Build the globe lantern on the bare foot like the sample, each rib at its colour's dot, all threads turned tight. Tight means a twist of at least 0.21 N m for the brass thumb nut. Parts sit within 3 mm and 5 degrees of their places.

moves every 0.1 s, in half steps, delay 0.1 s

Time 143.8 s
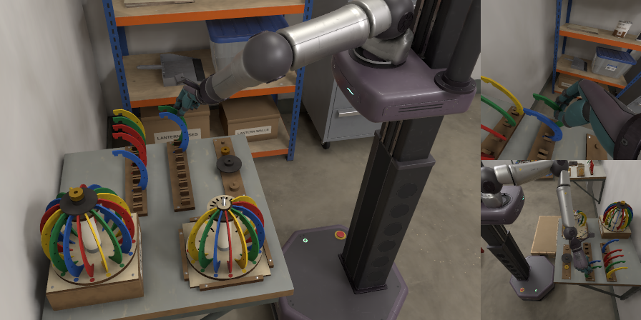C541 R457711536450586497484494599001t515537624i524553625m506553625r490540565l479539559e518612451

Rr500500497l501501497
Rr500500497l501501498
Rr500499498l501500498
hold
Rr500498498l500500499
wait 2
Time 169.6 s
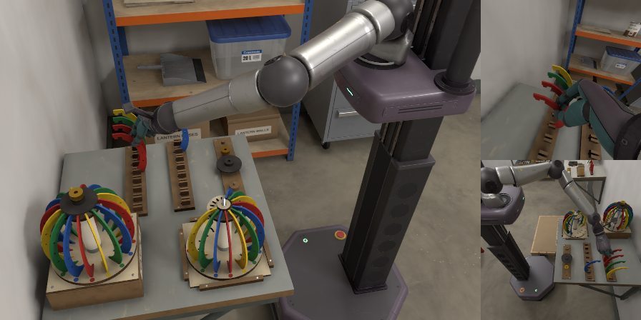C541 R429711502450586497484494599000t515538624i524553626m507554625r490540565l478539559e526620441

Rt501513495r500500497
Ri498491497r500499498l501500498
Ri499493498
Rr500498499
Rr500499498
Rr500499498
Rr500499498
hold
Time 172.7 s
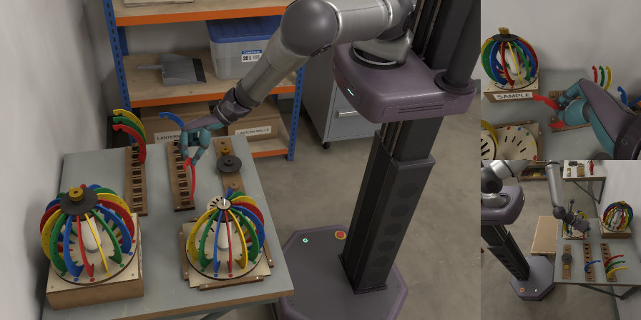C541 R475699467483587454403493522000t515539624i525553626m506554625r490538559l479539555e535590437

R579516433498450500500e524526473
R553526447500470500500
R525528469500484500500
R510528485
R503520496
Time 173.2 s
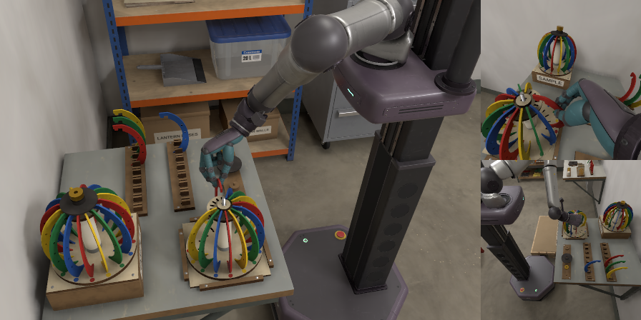C541 R491703453500587451401493488000t515539624i525553626m506554625r490538559l479539555e539595432

R500514502
hold
hold
hold
R504502503494506497500
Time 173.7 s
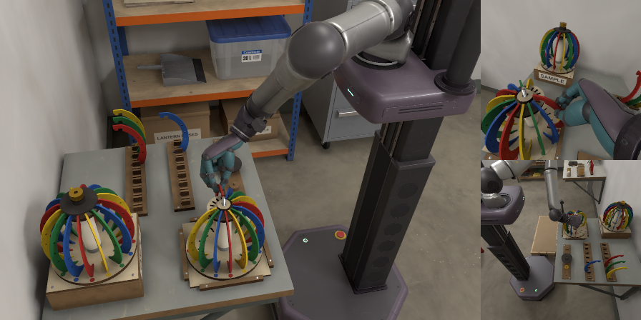C541 R491706452500587451401493486000t515539624i525553626m506554625r490538559l479539555e538598432

R506504503491512495500
hold
R504502503
R502502502
hold
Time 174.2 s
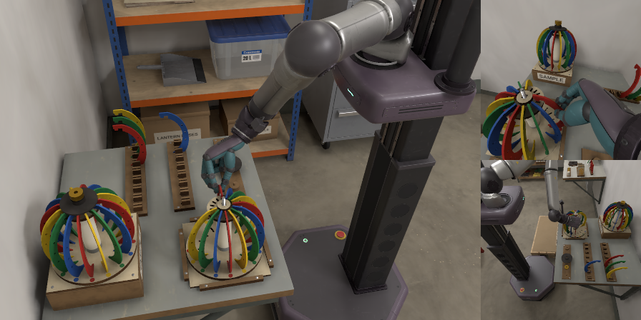C541 R492707452500585448400495492000t515539624i525553626m506554625r490538559l479539555e537598433

hold
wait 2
R502498502500500502500
R501498504499500504500
R503500505
R504504503
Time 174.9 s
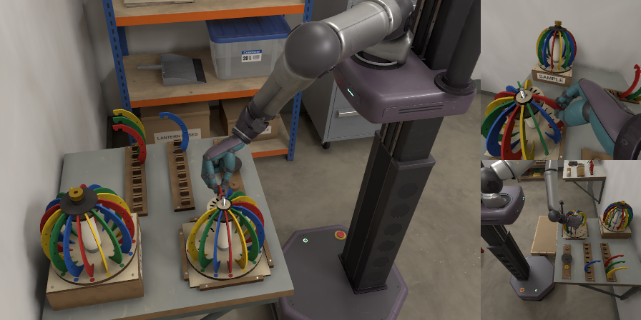C541 R492707452499585448401493492000t515539624i525553626m506554625r490538559l479539555e536598433

R502506502500500502500
R500508502
R502510502
R502498502
hold
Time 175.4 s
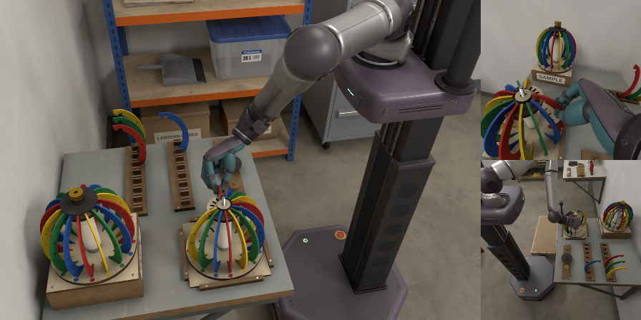C541 R492708453498585448401492492000t515540624i525553626m506555625r490538559l479539555e536600433

hold
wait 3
R502498500
R502500498502500498500
R504500499
R504504499502500498500
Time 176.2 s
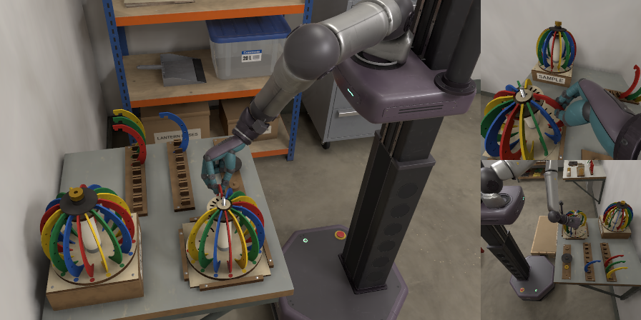C541 R492708452498585448401493492000t515540624i525553626m506555625r490538559l479539555e536599433

R502504500
R502506502
R502508502
R502508502
R502508502
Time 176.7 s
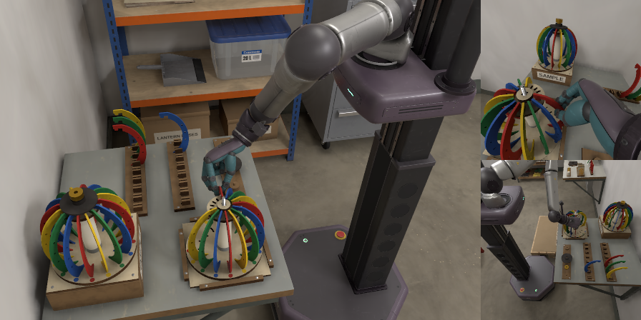C541 R492709452499586449401494492000t515540624i525553626m506555625r490538559l479539555e537599433

R502508502
R502508502
hold
hold
R502498502
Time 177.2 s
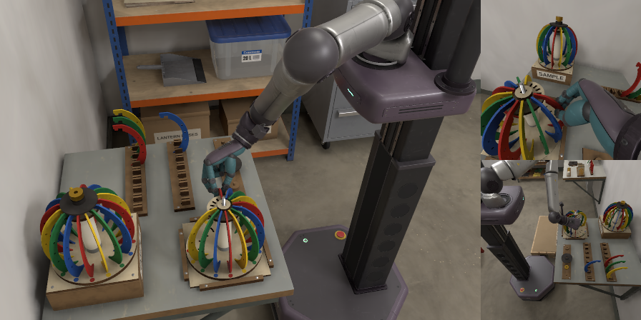C541 R492711452499586449401493492000t515540624i525553626m506555625r490538559l479539555e536601433

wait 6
R502498502
R502496502502502500500
R502494502502502502500
R502494502503502505500
R502498502501502504500
R502502502
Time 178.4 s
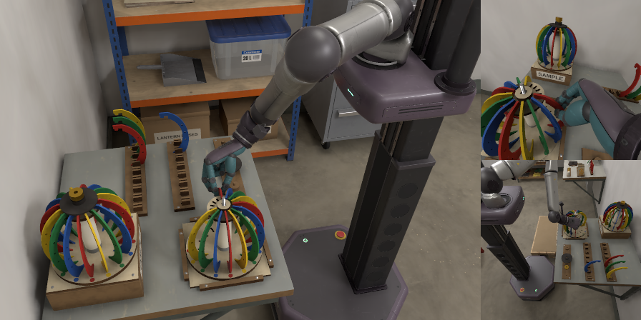C541 R492710452497586450401493493000t515540624i525553626m506555625r490538559l479539555e537600432

R502506502
R502506502
hold
hold
R502498502
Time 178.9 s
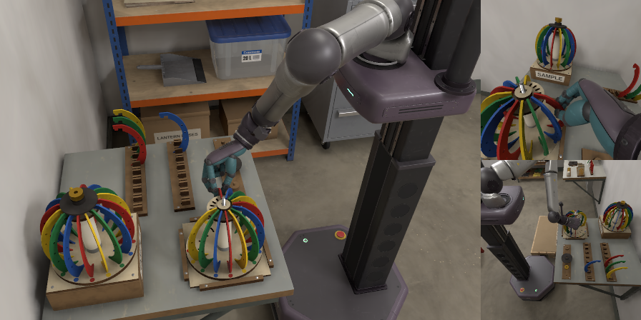C541 R492711452496587450401491493000t515540624i525553626m506555625r490538559l479539555e537601432

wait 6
R502496502
R502496502500500502500
R502494500501500504500
R502496500501502504500
R502500500
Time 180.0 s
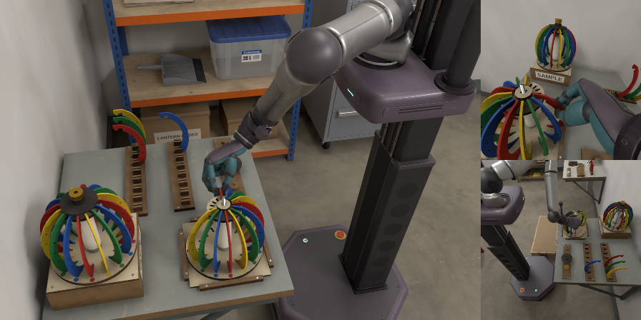C541 R492710452495587450401490493000t515540624i525553626m506555625r490538559l479539555e537600432

R502504502
R502506502
R502504502
hold
R502498502
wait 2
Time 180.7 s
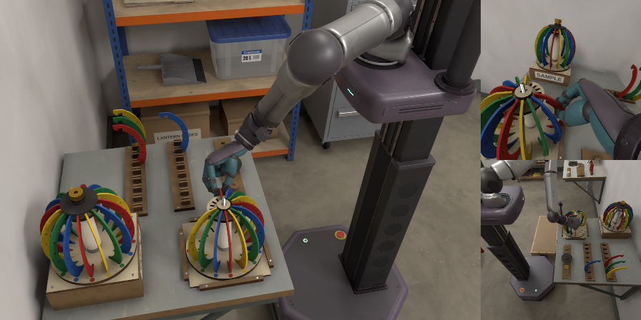C541 R492710452494587451401490494000t515540624i525553626m506555625r490538559l479539555e538601431

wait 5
R502496502
R502496502500500502500
R502496502501502504500
R502498502501502506500
hold
R502502502
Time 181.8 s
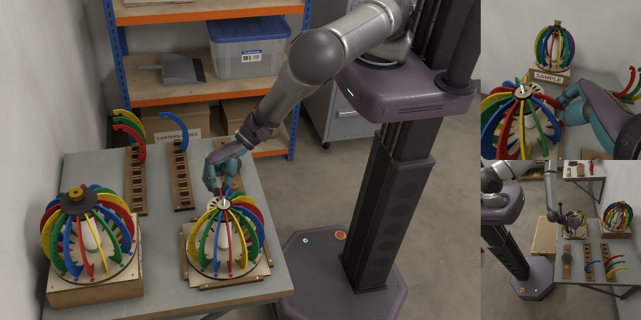C541 R492710452492587451401488495000t515540624i525553626m506555625r490538559l479539555e538601431

R502506502
hold
hold
R502498502
hold
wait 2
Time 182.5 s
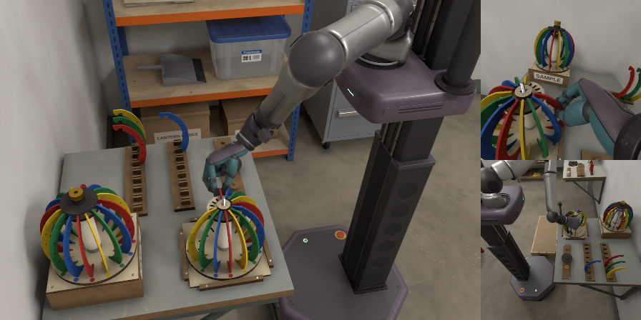C541 R492711452491587451401487495000t515540624i525553626m506555625r490538559l479539555e538602431

hold
hold
R502500500
hold
R502502500
R502504502
hold
R502504502
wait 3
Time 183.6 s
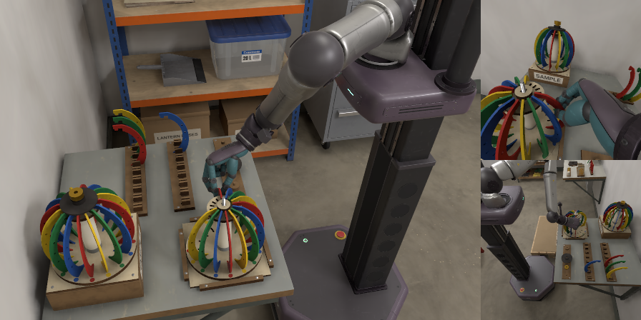C541 R492711452491587451401487495000t515540624i525553626m506555625r490538559l479539555e538602431

hold
R502502502
R504500501
R504500501500502502500
R506500501501502504500
R504502501
R504504501
R502506502
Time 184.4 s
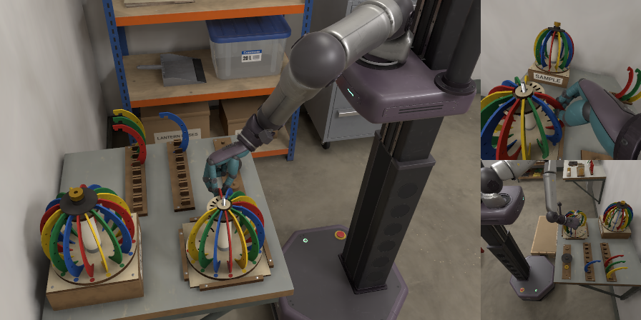C541 R492711452489587452401485496000t515540624i525553626m506555625r490538559l479539555e539602430

R502508502
R502498502
hold
hold
hold
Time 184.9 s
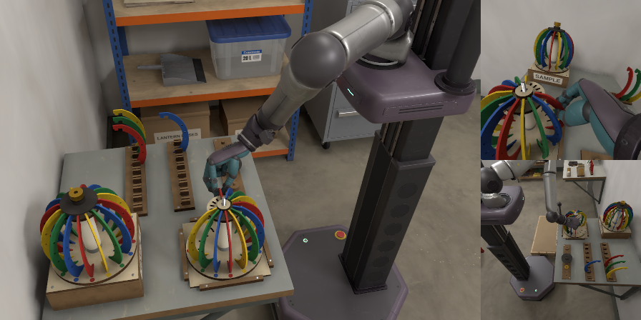C541 R492711452489587452401485496000t515540624i525553626m506555625r490538559l479539555e539602430

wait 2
R502498502t501509497i498494498m500495498
Rt500503499i499498499m500498499
R502496502t500499500i500501500m500501500
R501492506t500497500i500503500m500503500
R495478530t500495500i500505500m500505500
R485464558498502500500t500490500i499511499m500508500r500500502l500500502
R458460591498508500500t500494500i499508499m500505500r500501505e449488541
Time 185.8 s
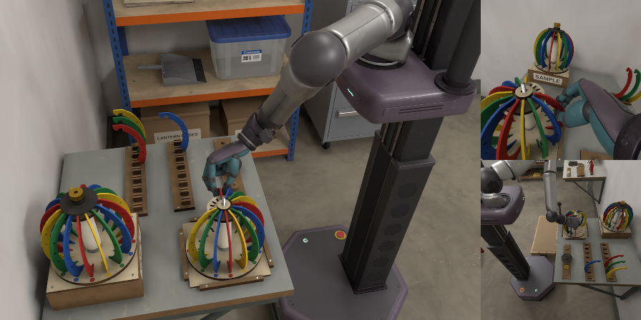C541 R492709453489587452401485496006t515537624i525557626m506558625r490538559l479539555e538601431

R432466611498516500500i499504499e437496553
R411476620500524498500r500501502l500500502e434498563
R403482621500534498500r500501501e437492565
R399484620498546498500t500500501r500501501l500500502e448488559
R399484620498556498500e460482550
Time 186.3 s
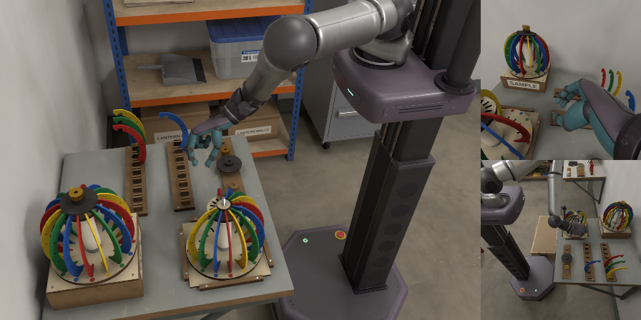C541 R477703475484587453401486508018t515531624i524564625m506563625r490539564l479539558e526599442

R403484617498566498500r500501501l500500501e471476542
R406484611498574498500r500501501e478470539
R413486602496578497500e485472530
R417486594496578497500e491478521
R422488589496578497500e494490513
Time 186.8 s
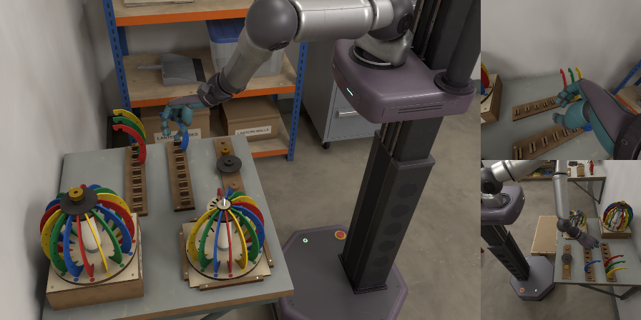C541 R456700500465587464416489554018t515531625i524564625m506563625r490540566l479539559e519594453

R422488587496580497500e495506505
R420488589496580497500e491518507
R418492588496578499500
R421508581496568499500
R429530568498556500500
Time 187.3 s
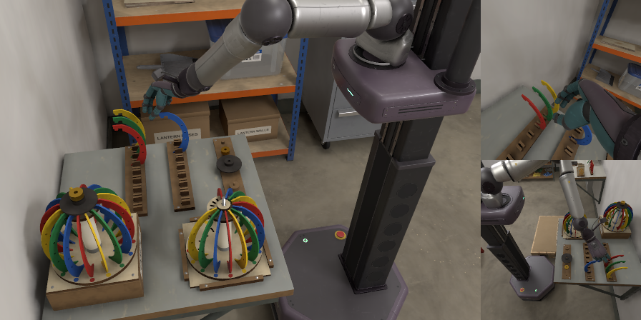C541 R437697521452586486459493591018t515531625i524564625m506563625r490540566l478539559e516595456

R451542543498536500500
R472544522
R489532506
R496522501
hold
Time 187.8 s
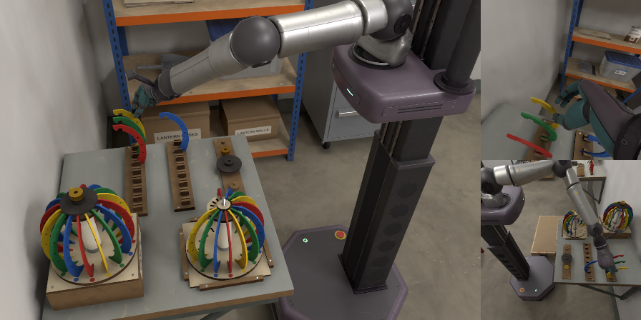C541 R427705530450586497484494599018t515531625i524564625m506563625r490540566l478539559e512609460

hold
hold
hold
R496512501t500506500i500496500m500495500
R488522502
R486526502t500506500i500495500m500495500
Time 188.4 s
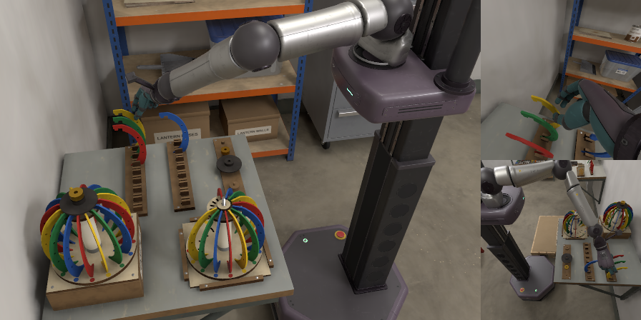C541 R426707530450586497484494599016t515532625i524563625m506562625r490540566l478539559e512611460

R490518500t500506500i500495500m500495500
R496510501t500506500i500495500m500495500
Rt500506500i500495500m500495500
Rt500502499i500495500m500499499
Rt501507497i499498499m500497498
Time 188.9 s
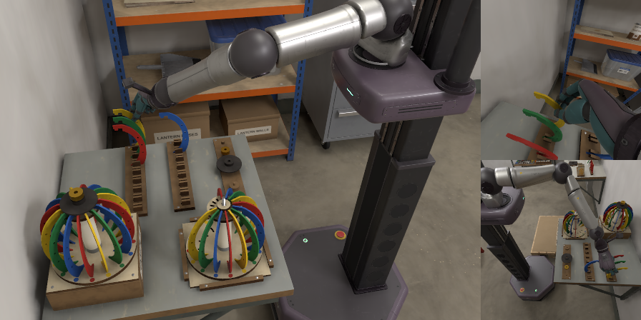C541 R424711530450586497484494599001t515539626i524556626m506555626r490540566l478539559e512616461

Rt501512495i499497498m500495497r500500498l500500498
Rt502516494i498495497m500493497r500500497l501500497
hold
Rm499493497r500500497l501501498
Rr500500497l500500498
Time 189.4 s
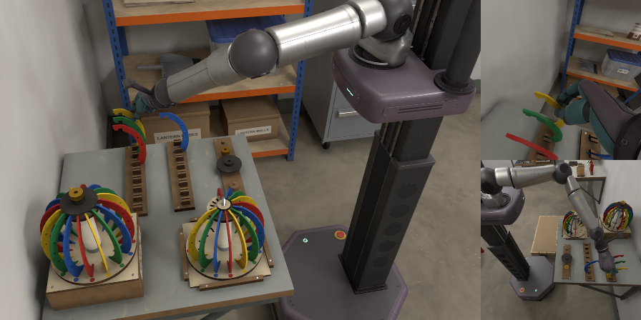C541 R424711530450586497484494599000t515541624i523555625m507555625r491540563l479539556e512616461

Rr499498498l500500498
hold
Rr500498499
Rr500499498
hold
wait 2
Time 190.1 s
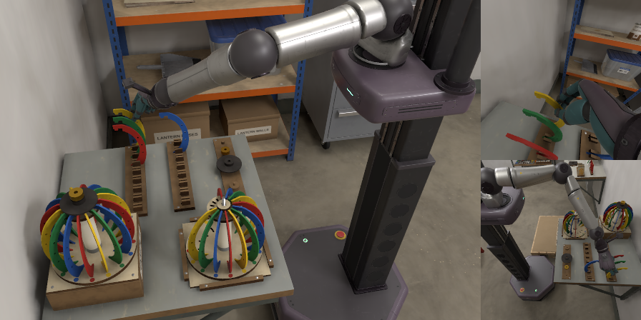C541 R424711530450586497484494599000t515541624i523555625m506555625r490538559l479540554e512616461

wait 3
R502488500
R502478500
R502462500
R502452502
R502442502
R504434503
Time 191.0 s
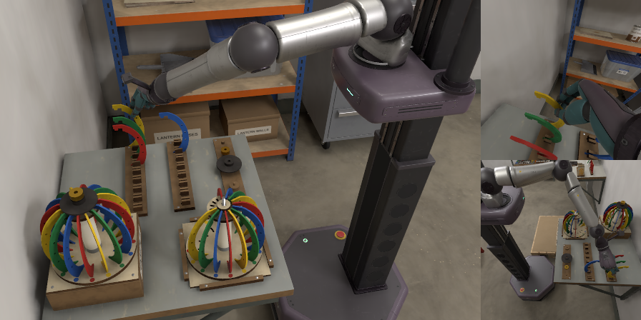C541 R424706530450586497484494599000t515541624i523555625m506555625r490538559l479540554e512611461

R512422504
R521406505500498500500
R531384507500492500500
R542364506500486500500
R553356496500478500500
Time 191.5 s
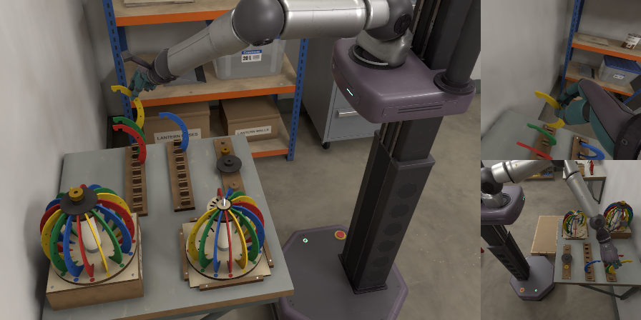C541 R426688531450586497483494598000t515541624i523556625m506555625r490538559l479540554e514594460

R564364477500472500500
R578402443500462500500
R587450410500454498500
R586506388500444498500e553438498
R579542381500436498500
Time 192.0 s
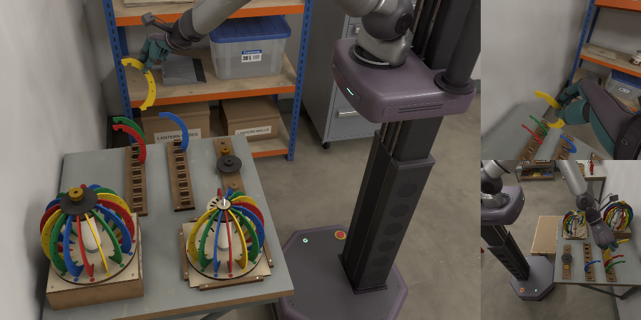C541 R440663523452586486461494592000t515541624i523556625m506555625r490538559l479540554e528561465

R570564385500428500500
R565568391500422500500
R560566398500420500500e469522519
R557562404500420500500
R553560405500420500500
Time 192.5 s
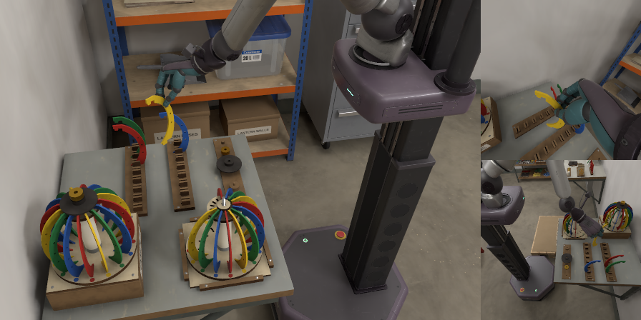C541 R456675497466587465420493559000t515541624i523556625m506555625r490538559l479540554e529559466

R550558411500420500500
R550558411500420500500e461552506
R550558413500420500500e464556497
R554558409500420500500e470560487
R555558405500420502500e474560482
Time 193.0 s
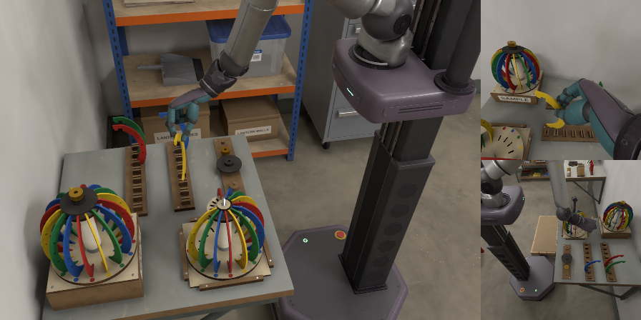C541 R468688475492588452400493504000t515541624i523556625m506555625r490538559l479540554e521568467

R560558400500424502500e482560473
R560558400500430502500e489558466
R554550415500448500500
R542542440500468500500
R526532464
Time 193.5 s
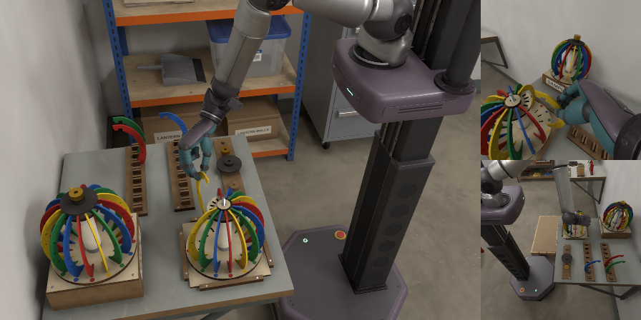C541 R481700454517588455413492452000t515541624i523556625m506555625r490538559l479540554e518580461

R515526484
R505520495
R504514501
hold
R502502502
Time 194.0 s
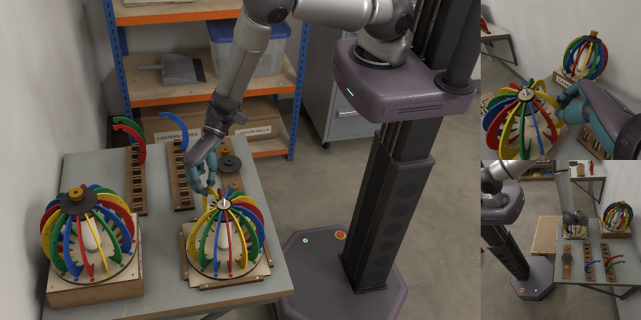C541 R484706449519588456416492447000t515541624i523556625m506555625r490538559l479540554e517585459

hold
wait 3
R503500505498498500500
R503500507498496500500
R503502507498496500500
R503504505
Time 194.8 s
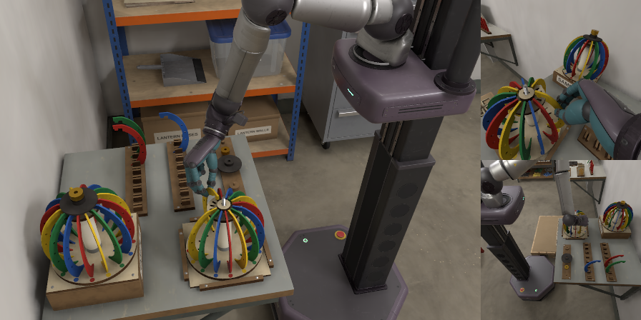C541 R485707449520587456416492446000t515541624i523556625m506555625r490538559l479540554e517586459

R501506504
R502506502
R502506502
R502508502
R502508502
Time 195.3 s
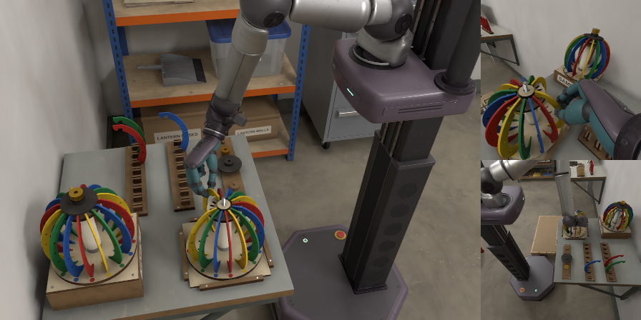C541 R485708450520587456417492445000t515541624i523556625m506555625r490538559l479540554e516587460

R502508502
R502508502
R502508502
hold
hold
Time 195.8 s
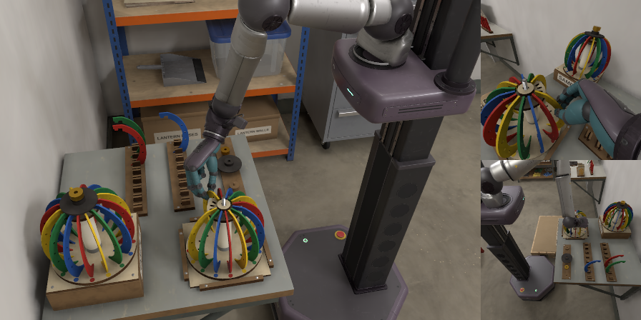C541 R485710450520587456417492445000t515541624i523556625m506555625r490538559l479540554e515589460

R502498502
hold
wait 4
R504498503t501512495i499495498m500494497
Rt501505498i500498499m500498499
R502496502t500499500i500501500m500501500
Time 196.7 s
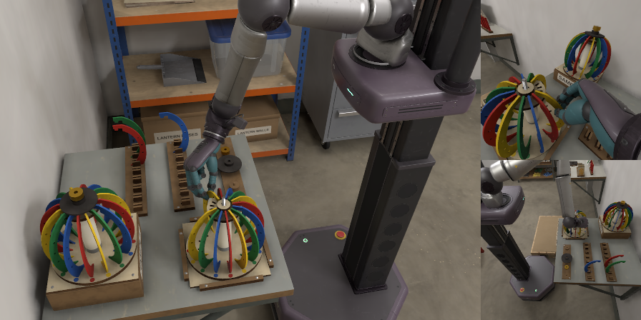C541 R485710450520587456417492445000t515541624i523556625m507555625r490538559l479540554e515589460

R499492504498500500500t500497500i500503500m500503500
R488474523498504500500t500496500i500505500m500505500
R473458544498512498500t500490500i500508500m500508500r500501503l500500502
R450460575497532491500t500492500i500504500m500506500
R433474595497552483500t500495500i500502500m500503500r500500503
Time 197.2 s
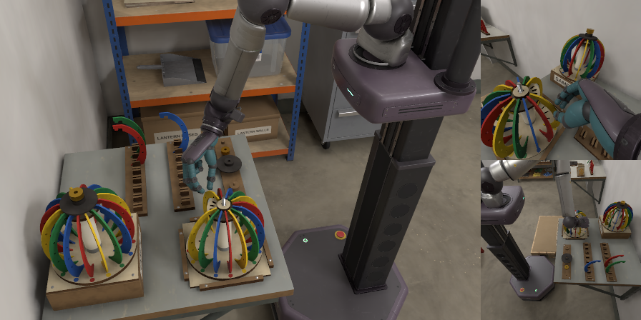C541 R482705454519587454414492449014t515533624i523563625m507562625r490538561l478540555e515587462

R428490600497564477500r500501504l500500502e483488548
R431494595498570471500e488488541
R438496586501572470500r500502503l500500502e496482528
R443496582503574470500r500501501l500500502e501476522
R445494579508574473500r500501501e506474511
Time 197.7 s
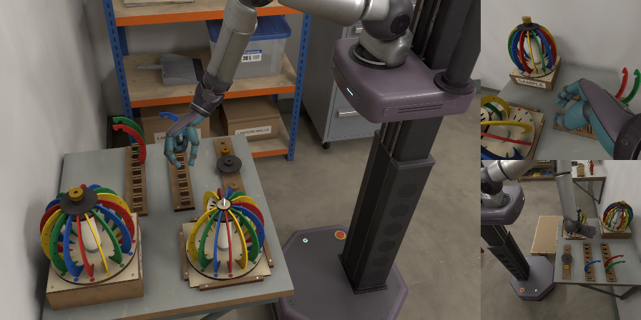C541 R467703473511583445401510495018t515530624i523563625m507564625r490540566l478540558e512582472

R446494575512574477500e510474503
R446494573515574484500e514478490
R449494571520574491500l501499501e514490476
R451494571522574499500e518508448
R451494569523574508500
